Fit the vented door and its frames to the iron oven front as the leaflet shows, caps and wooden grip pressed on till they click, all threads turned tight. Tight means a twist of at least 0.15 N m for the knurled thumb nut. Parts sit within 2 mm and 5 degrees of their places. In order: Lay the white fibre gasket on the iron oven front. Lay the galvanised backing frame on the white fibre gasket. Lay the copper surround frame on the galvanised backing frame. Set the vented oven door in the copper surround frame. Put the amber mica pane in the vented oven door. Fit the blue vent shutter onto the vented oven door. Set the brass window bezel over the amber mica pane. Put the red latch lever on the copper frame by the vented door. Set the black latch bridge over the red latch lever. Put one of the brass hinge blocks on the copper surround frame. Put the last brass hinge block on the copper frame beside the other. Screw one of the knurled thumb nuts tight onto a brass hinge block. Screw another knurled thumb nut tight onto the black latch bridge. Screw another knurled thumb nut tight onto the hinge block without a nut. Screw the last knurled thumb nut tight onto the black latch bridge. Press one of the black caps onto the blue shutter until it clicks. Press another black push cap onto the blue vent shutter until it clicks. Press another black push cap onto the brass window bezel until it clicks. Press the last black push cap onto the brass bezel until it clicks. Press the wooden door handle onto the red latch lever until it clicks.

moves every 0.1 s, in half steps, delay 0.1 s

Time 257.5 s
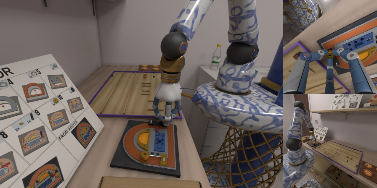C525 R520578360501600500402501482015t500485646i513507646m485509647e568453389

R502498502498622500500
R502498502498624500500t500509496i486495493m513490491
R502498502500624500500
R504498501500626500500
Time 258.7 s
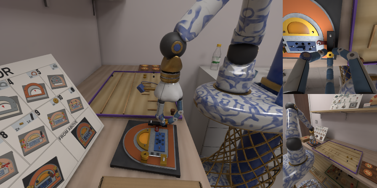C525 R520577360500600499572501569017t500483647i516506647m487508645e578457372

R506500499502524500500t500499499i500502500m498501500
R504500499500506500500t500499499i500502499m497501500
Rt500499499i501502499m497502500
Rm498501500
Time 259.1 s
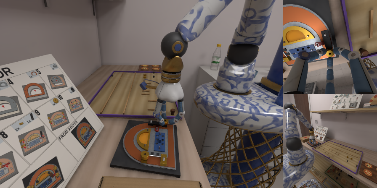C525 R520577360500600500580500560022t500480647i518509647m484510645e579457371

R502500502502486500500i501501500
R500500502502462500500
R500500500500432500500
R500500500500402500500
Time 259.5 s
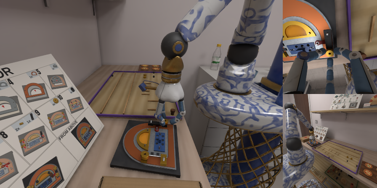C525 R521577360500600500562500579024t500480646i518509647m484510645e577456373

R500498500500382500500
R498498500500376500500
R498498500500374500500
R500498500500374500500
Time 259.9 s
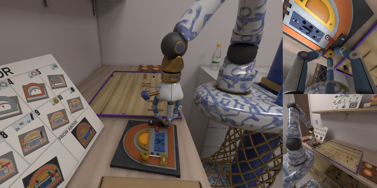C525 R521577360500600500481500598024t500480646i519510647m484510645e574454380

R500500502500376500500
R498500500502376502500t500499501m499500501
R498498500502376502500
R500498500502376500500
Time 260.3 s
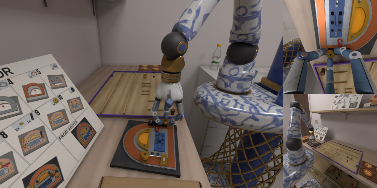C525 R521577360499600501412499547025t500479647i519510647m483510646e571453385

R500500502502374498500i500501500m499500500
R498500500502376500500
R498500500502378500500t500499500
R500500500502376500500
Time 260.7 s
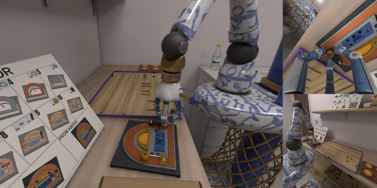C525 R521577360500600500408500460026t500479647i519511647m482510646e567453391

R500500502502376500500
R500500502502376500500
R500500500504376499500
R498500500504376499500
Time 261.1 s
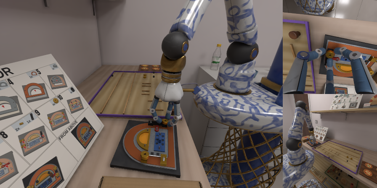C525 R521578360500600500473500404027t500478647i519511647m482510646e564453396

R498500500504376497500
R500500502502376498500
R500500500502374500500
R500500500502376500500
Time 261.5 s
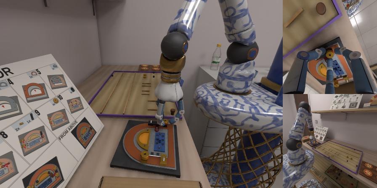C525 R521577360500600500559500419027t500478647i519511647m482510646e560455402

R500500500504376499500
R498500502504376499500
R500500500504376499500
R500500500502378500500
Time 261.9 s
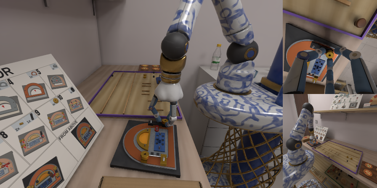C525 R521577360500600501600500495027t500478647i519511647m482510646e555457408

R500500500502390498500t500506500i495497500m504498501
R500500502502412498500t500511500i491495500m509495501
R500500500502444500500t500504498i495497498m504498498
R500500500500476500500t500506496i491495495m509495495
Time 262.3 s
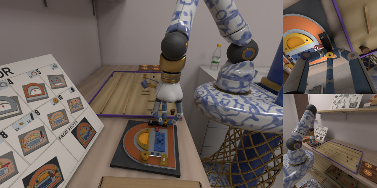C525 R521577360500600500583500555018t500484648i514508647m485509648e552459413

R500500500500494500500t500509495i489493493m512493492
Rt500507497i492495496m509495495
Ri493495496
hold
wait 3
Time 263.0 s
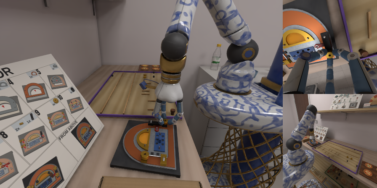C525 R521578360500600500582500558016t500484646i513508646m486509646e551459413

R500498500500524500500
R500498500498554500500
R500496500498586500500
R500496500498608502500t500507497i492494496m508493495
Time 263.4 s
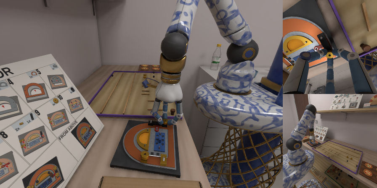C525 R521578360500600500593500536016t500484646i514508646m486509646e552459412

R500498500496622503500t500508496i491494495m509492494
R500496500496624503500t500509496i489493494m510491494
R500496500496624501500t500510495m511490493
R500496500498624500500
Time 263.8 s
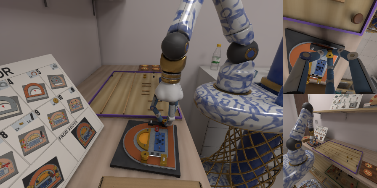C525 R521578360500600500582500443016t500484646i514508646m486509646e558455404

R500496500498626500500
R500496500496626501500
R500496500496626501500
R500496500498624500500
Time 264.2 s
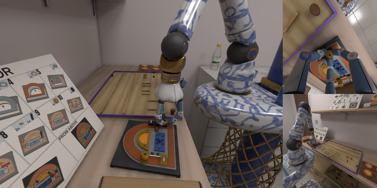C525 R520578360500600500506500400016t500484646i514508646m486509646e561454399

R502496500498624500500
R502496500498624500500
R502496502498624500500e524496470
R502496502498624500500
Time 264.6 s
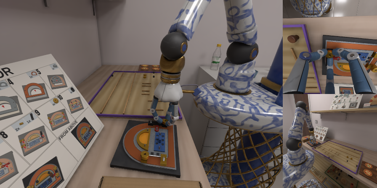C525 R520578360501600500426500433016t500484646i513508646m486509646e565453393

R502496500498624500500m510490494
R502496500498624500500
R504496499498624500500
R504496501498622500500
